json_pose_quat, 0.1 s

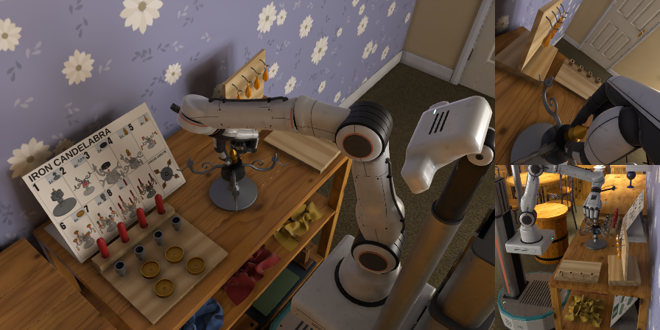R 557 0 174, -2 -1 -100, -8 -100 1, 9, tips 19 44 176, 24 87 178, 9 63 99, -14 58 88, -30 58 79. Base. Camera -103 727 1154, 44 -53 -72, -76 -65 1
{"arm": {"position": [0.557, 0.000, 0.174], "rotation": [0.007, 0.999, -0.038, -0.007], "gripper": 0.009, "thumb": [0.019, 0.044, 0.176], "index": [0.024, 0.087, 0.178], "middle": [0.009, 0.063, 0.099], "ring": [-0.014, 0.058, 0.088], "little": [-0.030, 0.058, 0.079]}, "base": [0.000, 0.000, 0.000]}

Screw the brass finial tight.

{"arm": {"position": [0.557, 0.000, 0.175], "rotation": [0.006, 0.999, -0.039, -0.007], "gripper": 0.011, "thumb": [0.021, 0.042, 0.176], "index": [0.022, 0.090, 0.178], "middle": [0.009, 0.063, 0.098], "little": [-0.030, 0.058, 0.078]}}
